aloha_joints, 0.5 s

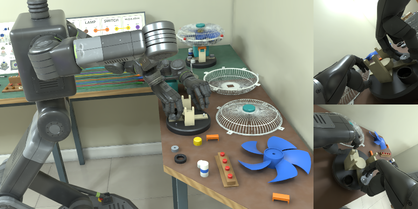R joints 100 17 -124 112 -113 91 -27, 408 -122 47, 0 -1 -100, 59 -81 0, 27, tips 15 26 124, 23 68 125, 6 68 126, -10 40 66, -21 39 60. L joints 48 10 -53 62 110 -43 -75, 535 -111 51, 12 -61 -78, -15 77 -62, 29, tips 15 -25 124, 24 -69 125, 6 -69 126, -10 -40 66, -21 -39 60. Torso joints 311. Camera 110 -1194 688, 19 86 -47, 96 -26 -7
[0.842, 0.177, -0.918, 1.085, 1.916, -0.753, -1.305, 0.30, 0.015, -0.025, 0.124, 0.024, -0.069, 0.125, 0.006, -0.069, 0.126, -0.010, -0.040, 0.066, -0.021, -0.039, 0.060, 1.738, 0.290, -2.163, 1.955, -1.973, 1.584, -0.463, 0.28, 0.015, 0.026, 0.124, 0.023, 0.068, 0.125, 0.006, 0.068, 0.126, -0.010, 0.040, 0.066, -0.021, 0.039, 0.060, 0.311]

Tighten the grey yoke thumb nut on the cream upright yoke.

[0.834, 0.173, -0.916, 1.071, 1.916, -0.756, -1.324, 0.46, 0.012, -0.009, 0.124, 0.024, -0.069, 0.126, 0.006, -0.069, 0.126, -0.010, -0.040, 0.065, -0.021, -0.039, 0.060, 1.740, 0.292, -2.165, 1.958, -1.981, 1.579, -0.472, 0.20, 0.015, 0.030, 0.124, 0.023, 0.063, 0.125, 0.006, 0.062, 0.125, -0.010, 0.041, 0.066, -0.021, 0.039, 0.059, 0.311]
